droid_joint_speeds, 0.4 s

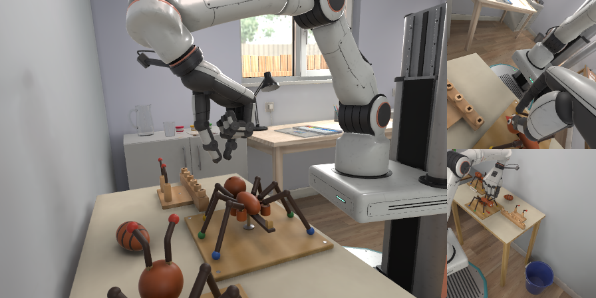R joints -25 31 73 -60 147 117, 516 189 859, -1 1 -100, -88 -47 0, 0, tips 22 52 175, 24 81 177, 8 62 104, -14 57 92, -30 56 83. Torso joints 315. Base. Camera 582 763 992, -12 -97 -21, -99 13 -5

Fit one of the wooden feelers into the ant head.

[-0.06, -0.05, 0.08, -0.24, -0.21, -0.49, 0.96, -0.002, -0.014, 0.006, -0.002, 0.013, 0.006, 0.001, 0.000, 0.005, 0.000, 0.000, 0.006, -0.001, 0.000, 0.005, 0.000, 0.000, 0.000, 0.000]
